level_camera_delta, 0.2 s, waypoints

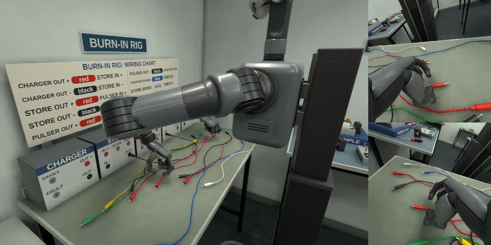R 175 455 1123, 12 94 32, 74 13 -66, 13, tips 17 26 107, 26 67 109, 6 44 75, -13 40 66. L -99 457 677, -12 94 -31, -99 -13 -3, 12, tips 17 -26 108, 26 -67 109, 6 -44 75, -13 -40 66. Base. Camera 495, 0 33 94, 100 0 0

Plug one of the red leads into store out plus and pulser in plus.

R506522510500500500501t499500501i501501500m500500500r500500499 L500522492500500500501t499500499i500500500m500500500r500500500
